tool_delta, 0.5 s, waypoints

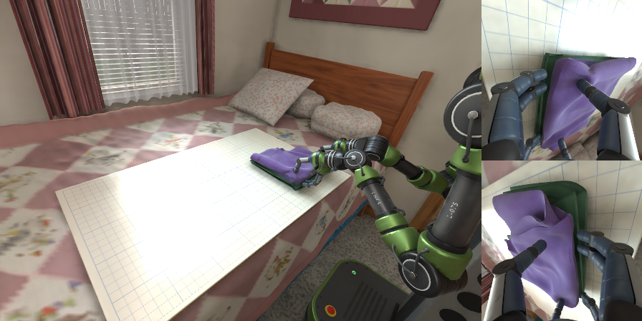R 431 535 893, -35 87 36, 54 50 -68, 46, tips 0 -32 146, 12 31 146, -12 31 147. L 303 534 773, -34 87 36, -66 -50 57, 45, tips 0 32 146, 12 -31 147, -12 -31 147. Base. Camera 614, 5 53 85, 100 -9 0

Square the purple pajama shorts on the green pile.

R500495477500500500511t500495500i500505500m500505500 L500505476500500500512t500506500i500494500m500494500 B500500500
